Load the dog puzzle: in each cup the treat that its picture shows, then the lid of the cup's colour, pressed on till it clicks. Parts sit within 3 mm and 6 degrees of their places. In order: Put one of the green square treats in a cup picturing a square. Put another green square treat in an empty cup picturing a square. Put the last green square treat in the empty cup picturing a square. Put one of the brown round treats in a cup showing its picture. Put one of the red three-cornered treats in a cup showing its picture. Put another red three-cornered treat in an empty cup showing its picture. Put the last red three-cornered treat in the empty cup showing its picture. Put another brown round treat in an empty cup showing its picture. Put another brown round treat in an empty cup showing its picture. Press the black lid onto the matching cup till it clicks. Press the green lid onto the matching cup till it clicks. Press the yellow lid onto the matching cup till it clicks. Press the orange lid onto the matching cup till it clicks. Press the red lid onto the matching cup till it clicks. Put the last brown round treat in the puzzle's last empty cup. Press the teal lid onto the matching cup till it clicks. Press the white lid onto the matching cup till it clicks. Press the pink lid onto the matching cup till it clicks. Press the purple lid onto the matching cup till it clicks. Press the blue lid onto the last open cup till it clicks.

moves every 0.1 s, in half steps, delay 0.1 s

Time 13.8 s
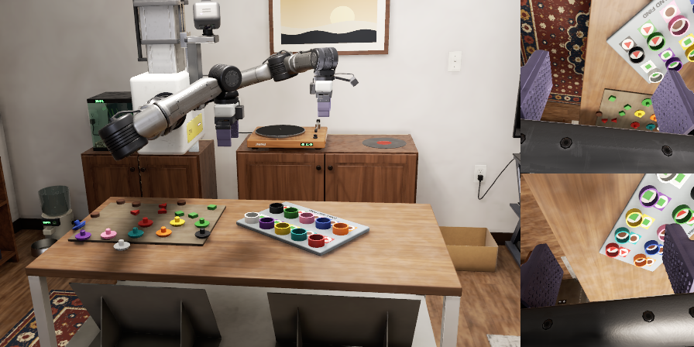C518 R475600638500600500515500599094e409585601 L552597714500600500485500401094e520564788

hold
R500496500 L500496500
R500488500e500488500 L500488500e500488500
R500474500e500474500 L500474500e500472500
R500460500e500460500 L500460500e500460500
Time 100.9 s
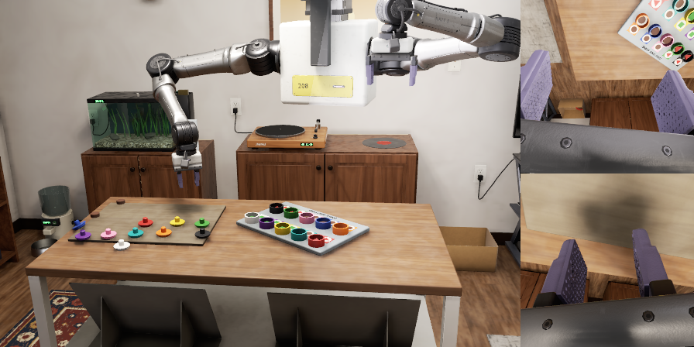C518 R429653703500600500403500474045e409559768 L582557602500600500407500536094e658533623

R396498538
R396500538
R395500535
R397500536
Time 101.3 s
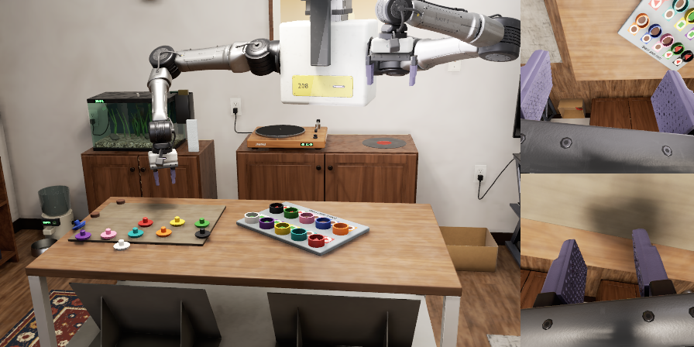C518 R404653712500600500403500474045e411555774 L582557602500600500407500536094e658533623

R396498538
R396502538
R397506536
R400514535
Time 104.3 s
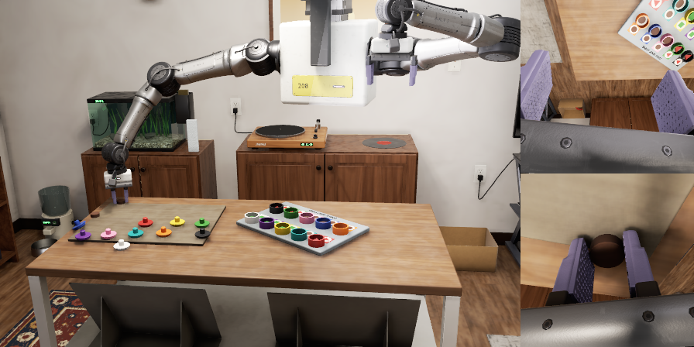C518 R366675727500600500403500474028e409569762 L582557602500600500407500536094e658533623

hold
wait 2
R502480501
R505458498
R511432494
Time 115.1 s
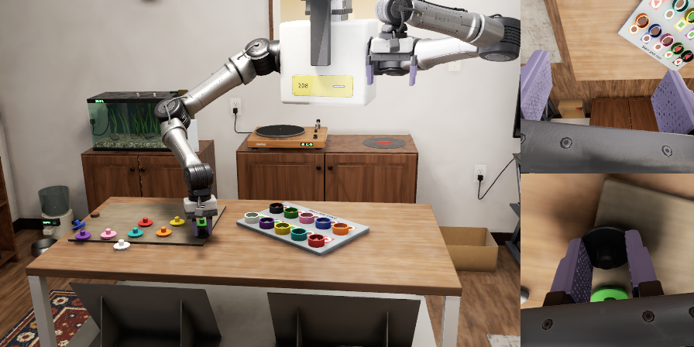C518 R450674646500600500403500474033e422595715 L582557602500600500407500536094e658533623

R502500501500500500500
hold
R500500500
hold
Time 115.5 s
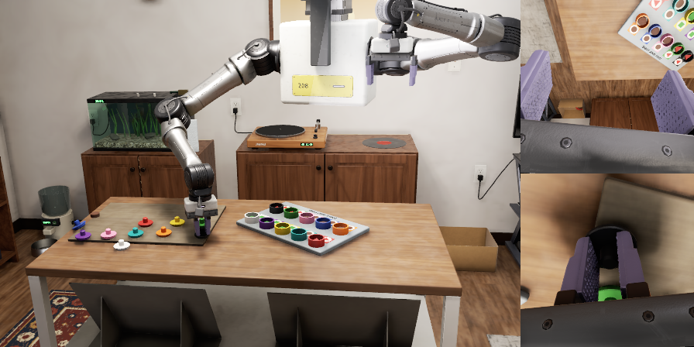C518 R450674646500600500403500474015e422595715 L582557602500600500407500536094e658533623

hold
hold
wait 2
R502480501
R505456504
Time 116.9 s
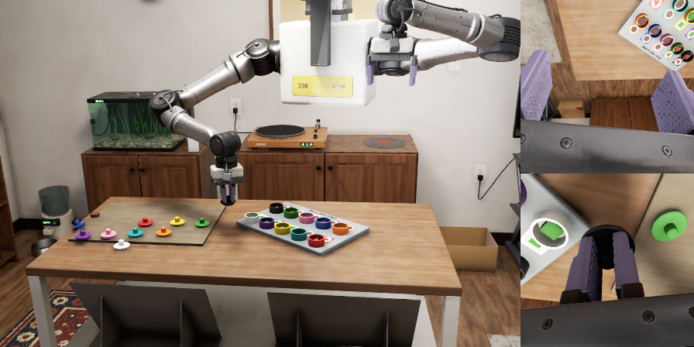C518 R475653664499600500403499474015e418591721 L582557602500600500407500536094e658533623

R593502570
R595502569
R593506568
R591514567e539552483
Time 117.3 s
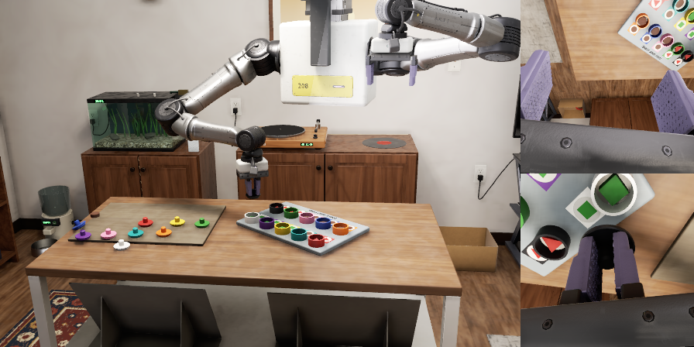C518 R497654681499600500403499474015e424600719 L582557602500600500407500536094e658533623

R579532560e544554488
R565544548e542552498
R542548530e531540504
R520540515e517522507
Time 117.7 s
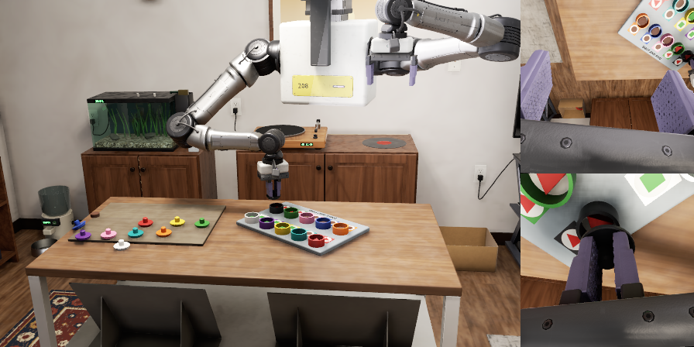C518 R509663689499600500403499474015e432610718 L582557602500600500407500536094e658533623

R503524503e505508504
hold
hold
hold
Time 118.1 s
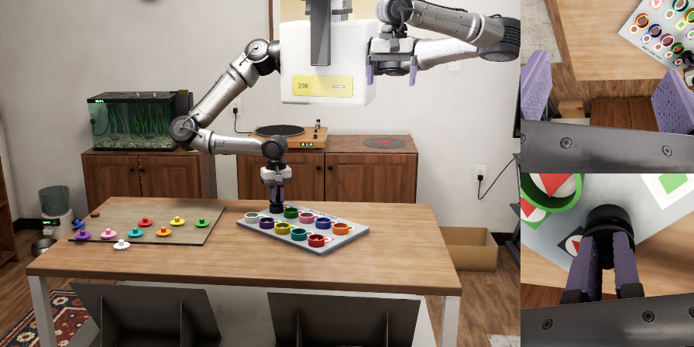C518 R509665689500600500403500474015e433611718 L582557602500600500407500536094e658533623

hold
R500500500
R500506500
R498514499
R497518501
R499518502
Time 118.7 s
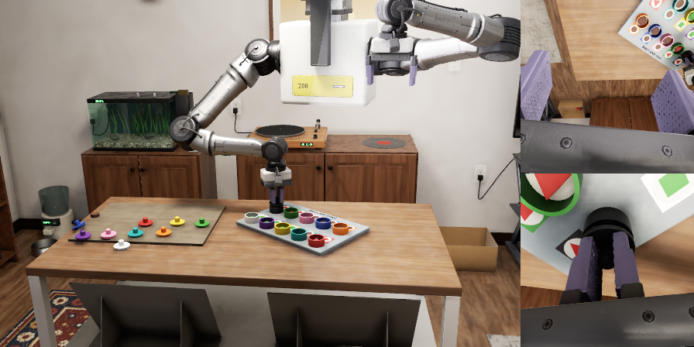C518 R509667689500600500403500474015e433611719 L582557602500600500407500536094e658533623

R500518500
R500516500
R500518500
hold
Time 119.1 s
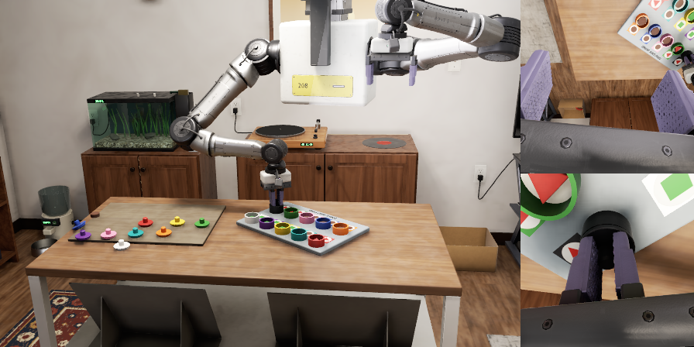C518 R509668689500600500403500474015e433612719 L582557602500600500407500536094e658533623

R500518500
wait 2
R500510500
R500504500500500500514
R500502500
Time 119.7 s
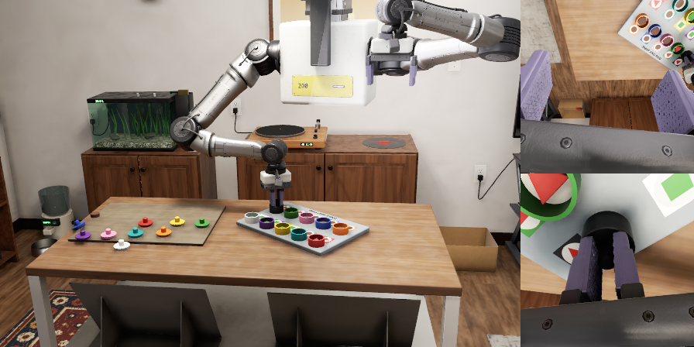C518 R509668689500600500403500474015e433612719 L582557602500600500407500536094e658533623

hold
hold
hold
hold
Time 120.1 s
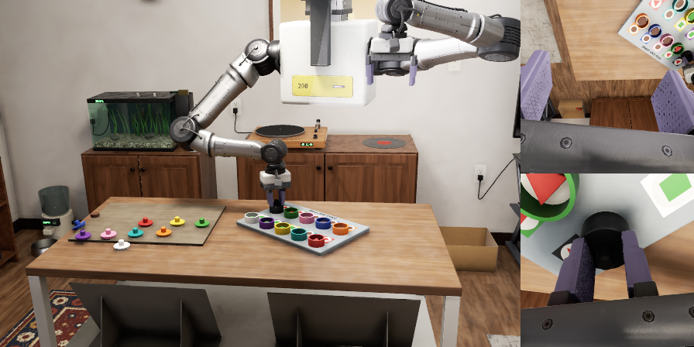C518 R508668689500600500403500474028e433612719 L582557602500600500407500536094e658533623

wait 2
R500482500
R493462497500500500506
R469442485
R445436476
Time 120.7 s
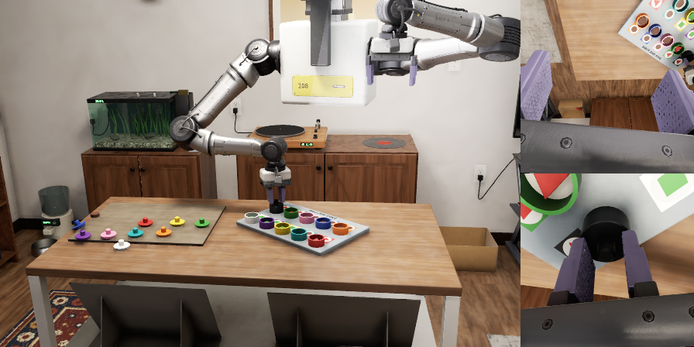C518 R507663689500600500403500474029e431609719 L582557602500600500407500536094e658533623

R421448466
R406468460
R397486456
R393496455
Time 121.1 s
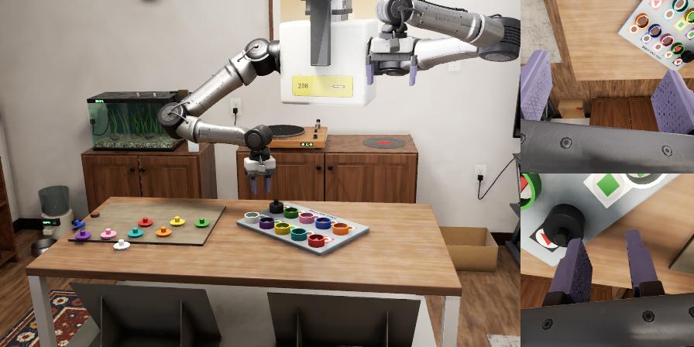C518 R488654680500600500403500474034e420596724 L582557602500600500407500536094e658533623

R394500453
R396502453e470450527
R396504453
R397510456
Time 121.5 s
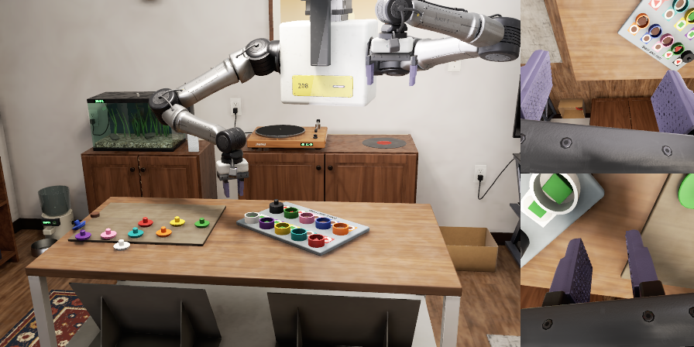C518 R468654672500600500403500474034e414585730 L582557602500600500407500536094e658533623

R408524461
R424538465
R451542478
R478538491
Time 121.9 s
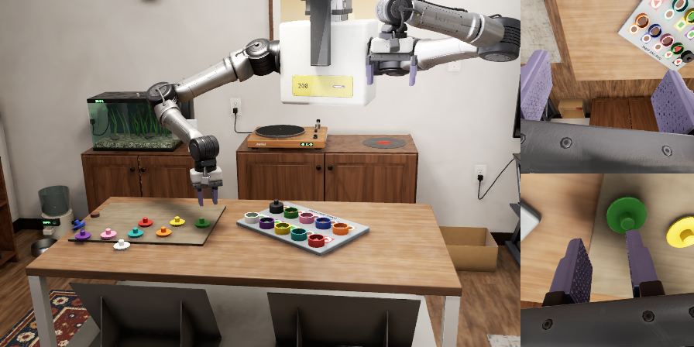C518 R450660664500600500403500474034e413585731 L582557602500600500407500536094e658533623

R494524498500500500500
hold
R500500500
hold
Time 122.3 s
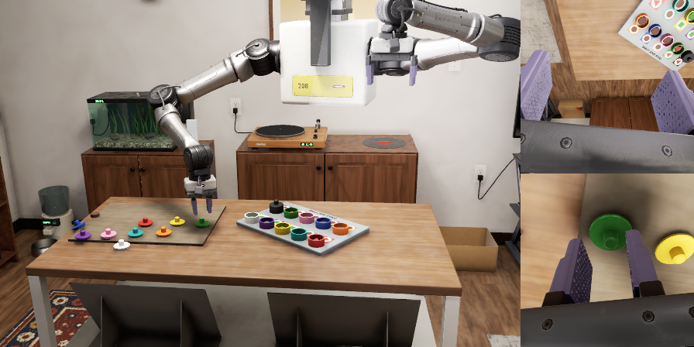C518 R449663663500600500403500474034e414586730 L582557602500600500407500536094e658533623

R499502502
R496512509
R493522517
R495536517
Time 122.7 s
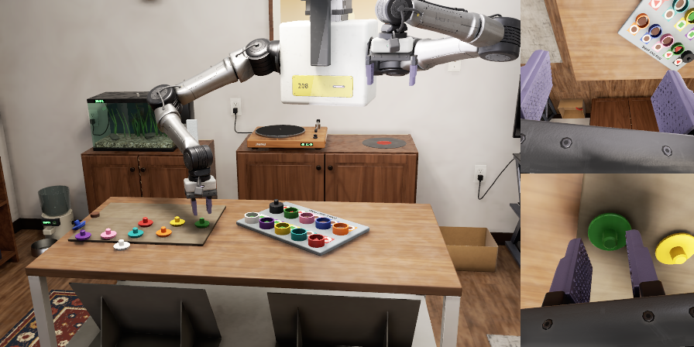C518 R448666665500600500403500474034e414586732 L582557602500600500407500536094e658533623

R497542512
R500540506
R499528502
R500514500
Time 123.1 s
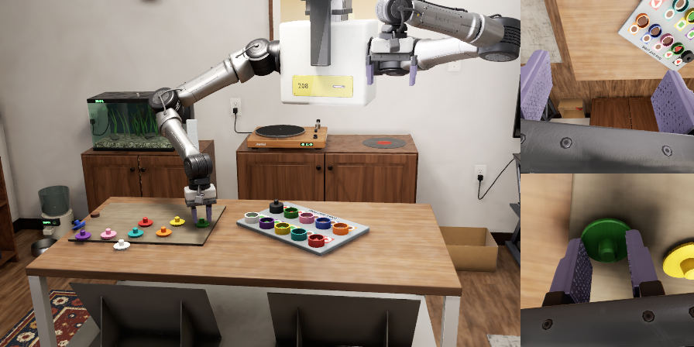C518 R448673667500600500403500474034e415589732 L582557602500600500407500536094e658533623

hold
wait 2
R500500500500500500474
hold
hold
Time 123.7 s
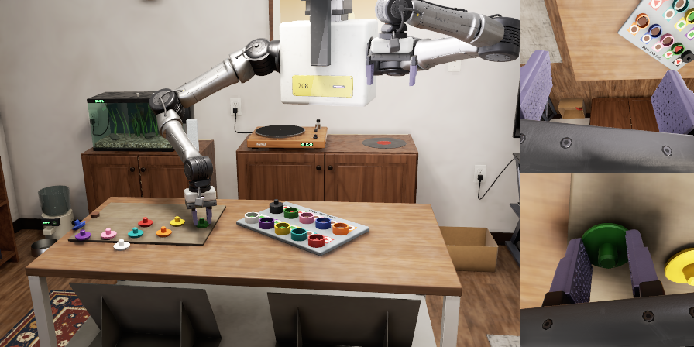C518 R448674667500600500403500474034e415590732 L582557602500600500407500536094e658533623

hold
hold
hold
hold
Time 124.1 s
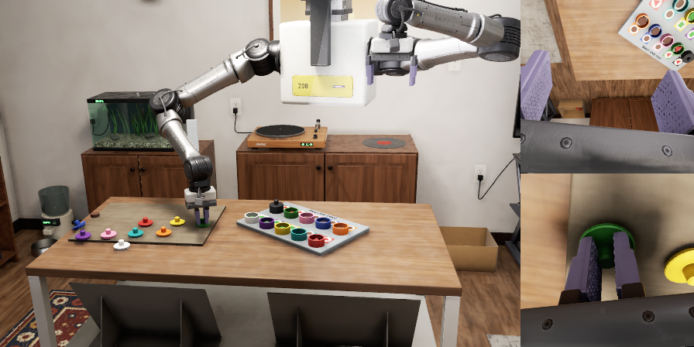C518 R448674667500600500403500474015e415590732 L582557602500600500407500536094e658533623

hold
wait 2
R500478500
R504456500
R519430501
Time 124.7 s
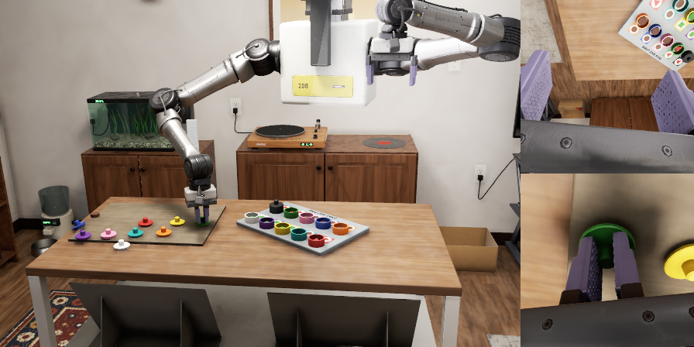C518 R448668667500600500403500474015e414588733 L582557602500600500407500536094e658533623

R539418505e487468501
R567424510
R592444513
R610468517
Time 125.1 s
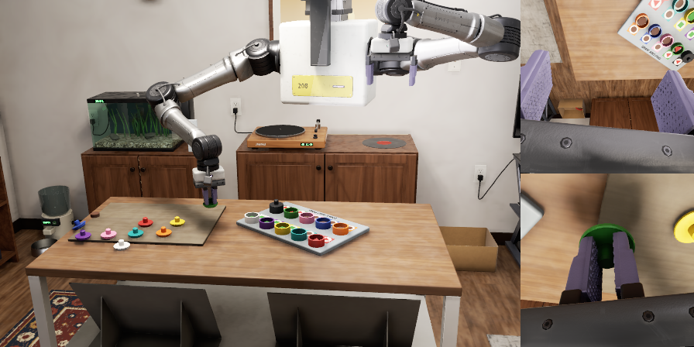C518 R464654669500600500403500474015e413584731 L582557602500600500407500536094e658533623

R614486516
R616496517
R616500517
R616500517e548554440
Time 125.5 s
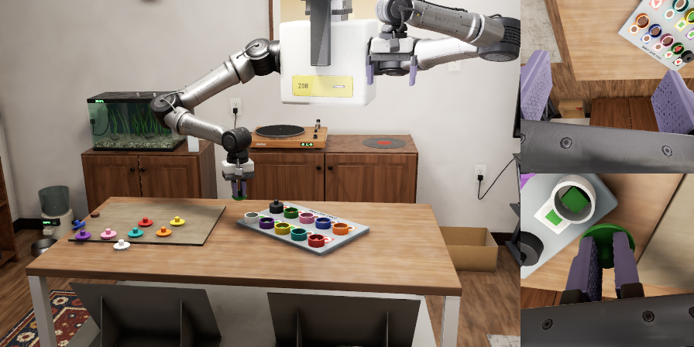C518 R487653673500600500403500474015e420594721 L582557602500600500407500536094e658533623

R616502517e554552436
R616506517
R612514517
R600530515
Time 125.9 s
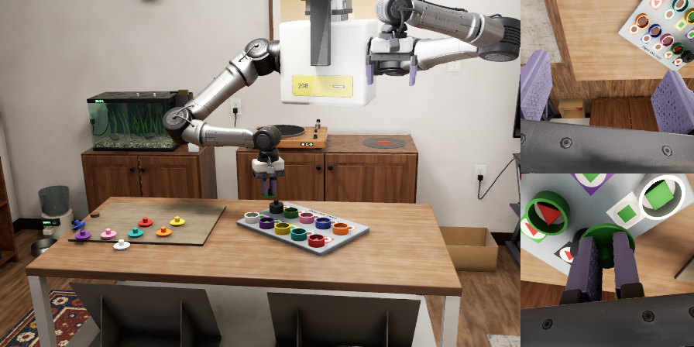C518 R511655676500600500403500474015e433606708 L582557602500600500407500536094e658533623

R582544512
R551546508
R524540503
R506524502
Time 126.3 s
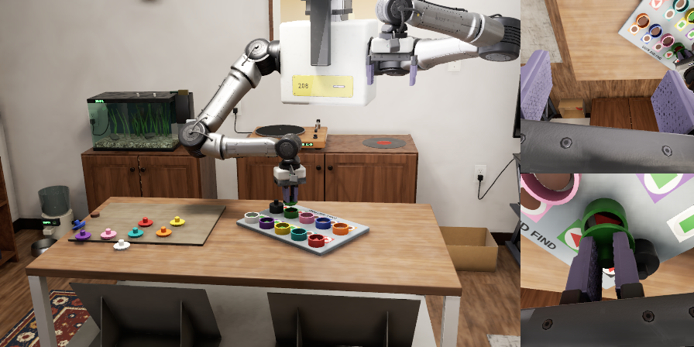C518 R520663677500600500403500474015e444614704 L582557602500600500407500536094e658533623

hold
R498500499
hold
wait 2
R500506500
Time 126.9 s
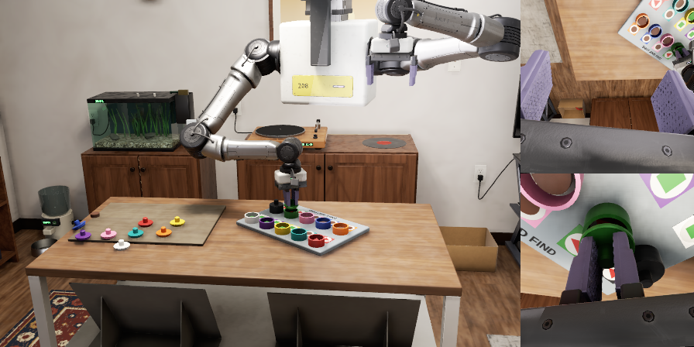C518 R521664677500600500403500474015e444615705 L582557602500600500407500536094e658533623

R499518502
R499526502
R499526502
R500520500
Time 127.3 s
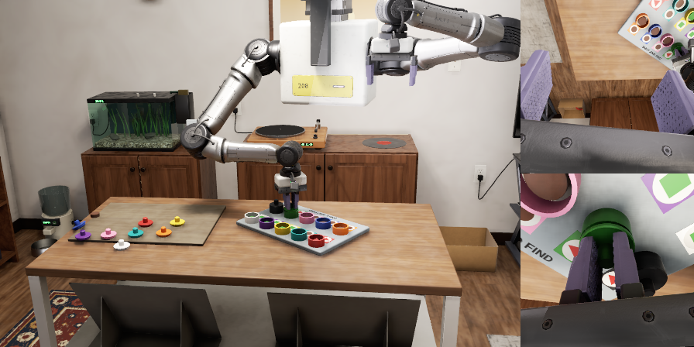C518 R521668678500600500403500474015e444616706 L582557602500600500407500536094e658533623

R500520500
hold
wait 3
R500510500
R500502500500500500514
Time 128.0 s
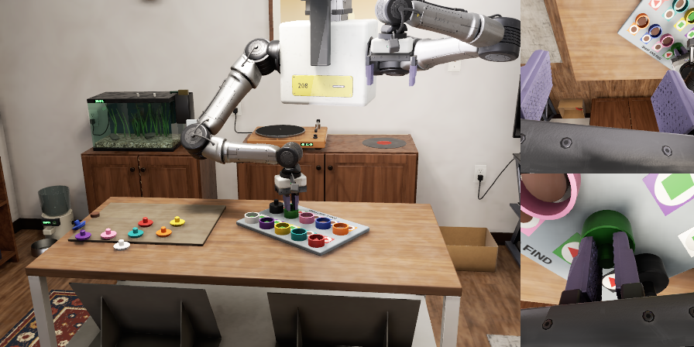C518 R521668678500600500403500474015e444616706 L582557602500600500407500536094e658533623

hold
hold
hold
hold
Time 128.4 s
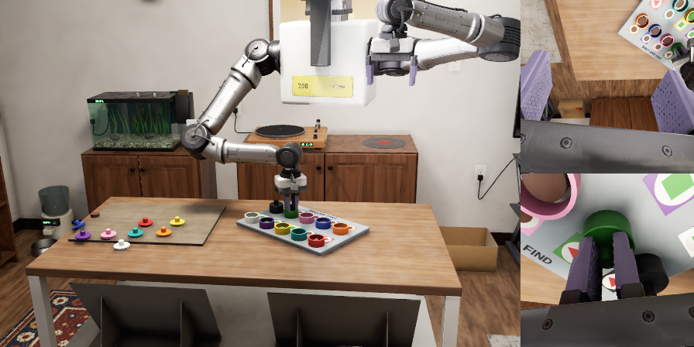C518 R521668678500600500403500474021e444616706 L582557602500600500407500536094e658533623

hold
R494502498
hold
hold
R494484498
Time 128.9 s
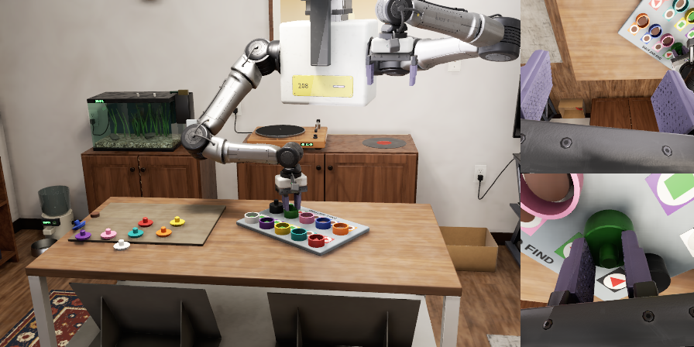C518 R521668678500600500403500474028e444616706 L582557602500600500407500536094e658533623

R488464497500502500506
R471444497
R450438495500500500500
R423448493
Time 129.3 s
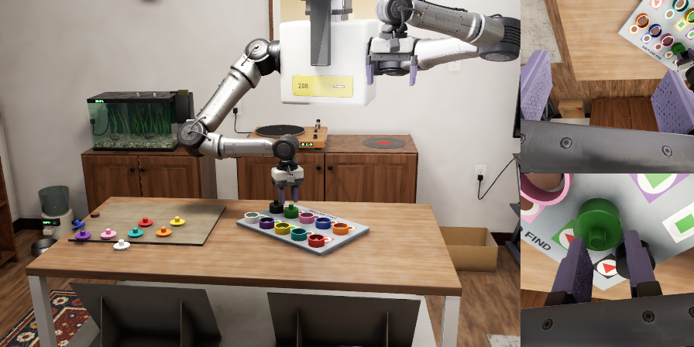C518 R515658677500600500403500475034e439611706 L582557602500600500407500536094e658533623

R405466490
R394482489
R392492489
R392498489
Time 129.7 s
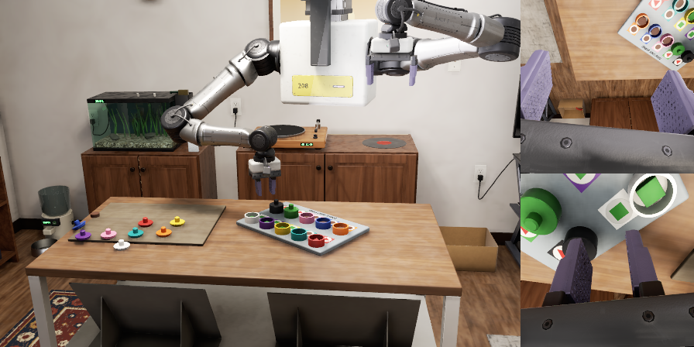C518 R494653675500600500403500475034e424599717 L582557602500600500407500536094e658533623

R392502489e450442555
R392502489
R393500487
R392500489
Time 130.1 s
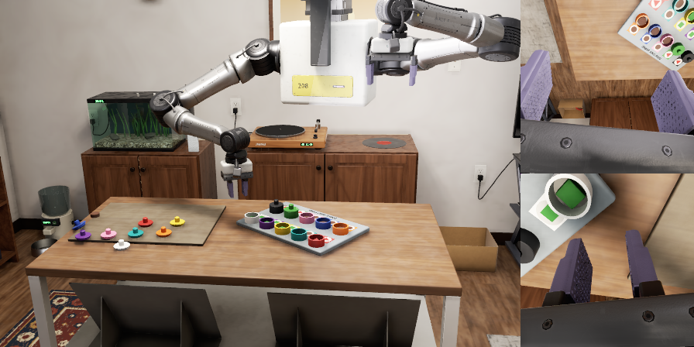C518 R469654672500600500403500475034e415588728 L582557602500600500407500536094e658533623

R391500486
R392500489
R394502489
R392506489
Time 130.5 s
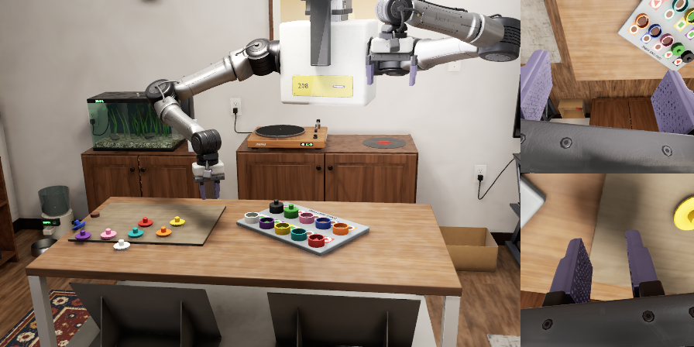C518 R449654670500600500403501475034e411580737 L582557602500600500407500536094e658533623

R395512488
R409526489
R426536491
R455540495
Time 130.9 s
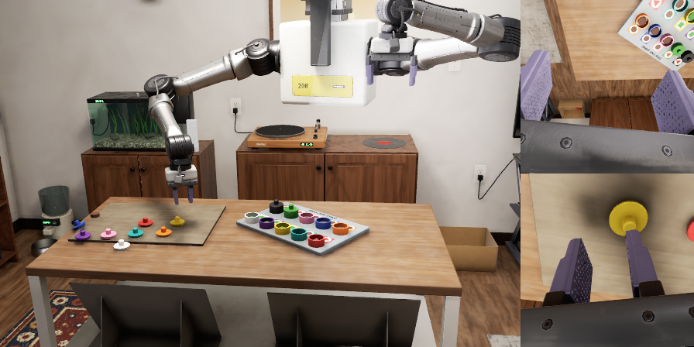C518 R430659668501600500403501475034e410579740 L582557602500600500407500536094e658533623

R479534498e502506490
R496522500
hold
hold
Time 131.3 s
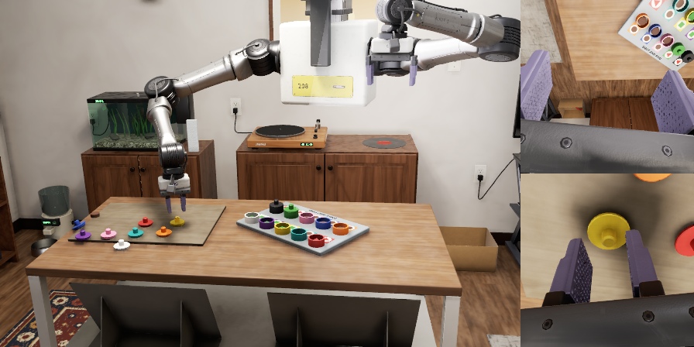C518 R427663668500600500403500475034e410579739 L582557602500600500407500536094e658533623

hold
R499512508
R498526516
R497540518
R499544513
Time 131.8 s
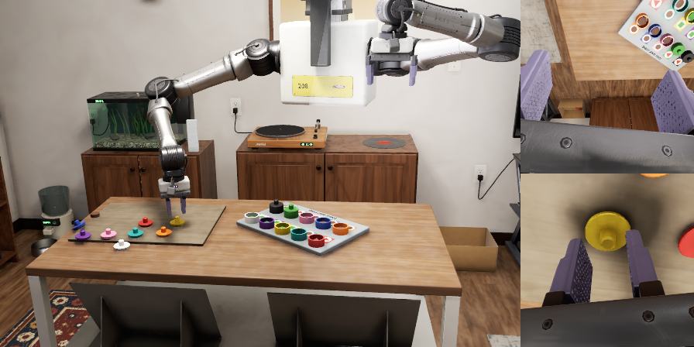C518 R427668671500600500403500475034e411581740 L582557602500600500407500536094e658533623

R500538506
R499528502
R500514500
hold
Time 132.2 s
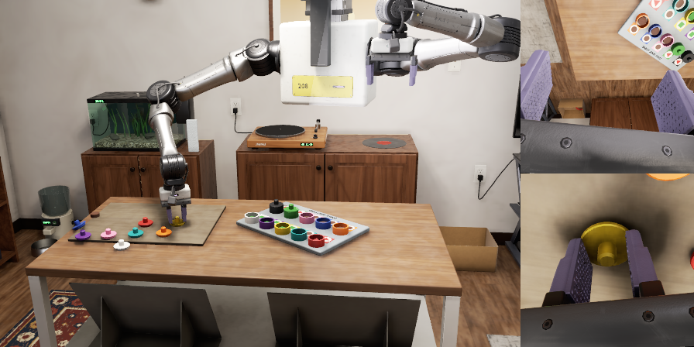C518 R427674671500600500403500475034e412584739 L582557602500600500407500536094e658533623

R500500500
hold
R500500500500500500474
hold
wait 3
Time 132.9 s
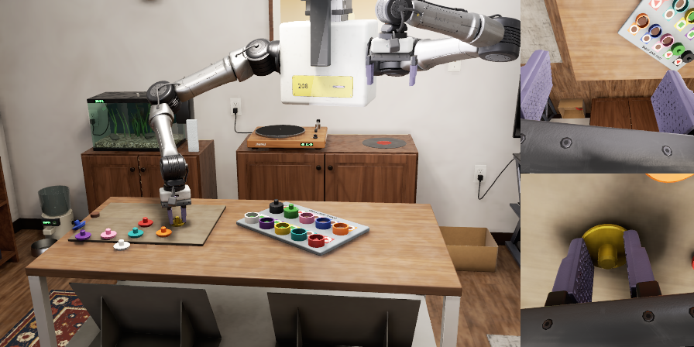C518 R427674671500600500403500475017e412584739 L582557602500600500407500536094e658533623

hold
hold
hold
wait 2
R501482498
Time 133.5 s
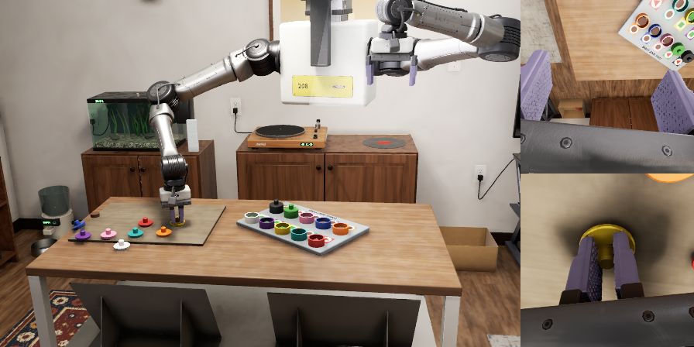C518 R427674671500600500403500475015e412584739 L582557602500600500407500536094e658533623

R505460498
R515436495
R529424492
R554426483
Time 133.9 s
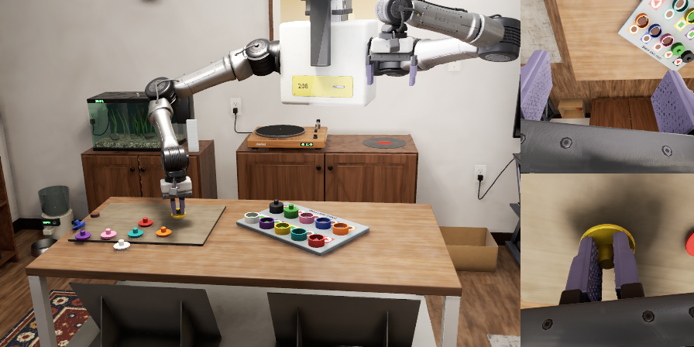C518 R431660670500600500403500475015e410579741 L582557602500600500407500536094e658533623

R577440475
R596464472500500500500
R603482470
R605494469e520530435
